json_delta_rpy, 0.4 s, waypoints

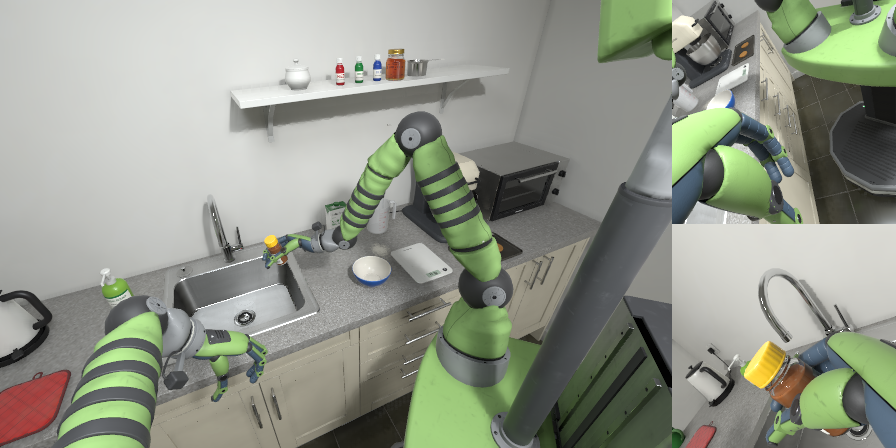R 668 -196 246, 54 76 -36, 81 -58 -2, 7, tips 14 35 148, 23 62 142, 6 53 144. L 509 173 270, 5 8 -100, 51 85 10, 56, tips 15 -5 146, 23 -77 144, 6 -76 143. Camera 169 400 851, 34 -77 -54, -93 -38 -5

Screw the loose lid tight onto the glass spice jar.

{"right": {"position": {"x": 19.9, "y": -41.0, "z": 112.1}, "rotation": {"roll": 0.0, "pitch": -0.1, "yaw": -21.4}, "grip": 0.00, "thumb": {"thumb_x": 5.0, "thumb_y": 28.8, "thumb_z": -6.2}, "index": {"index_x": -2.3, "index_y": -16.9, "index_z": -4.2}, "middle": {"middle_x": -0.4, "middle_y": -3.3, "middle_z": -1.4}}, "left": {"position": {"x": -8.7, "y": 27.0, "z": 6.3}, "rotation": {"roll": 0.1, "pitch": 0.4, "yaw": 4.9}, "thumb": {"thumb_x": 0.5, "thumb_y": 0.1, "thumb_z": -0.5}, "index": {"index_x": 0.0, "index_y": 0.2, "index_z": 0.0}, "middle": {"middle_x": 0.0, "middle_y": -0.1, "middle_z": 0.0}}}
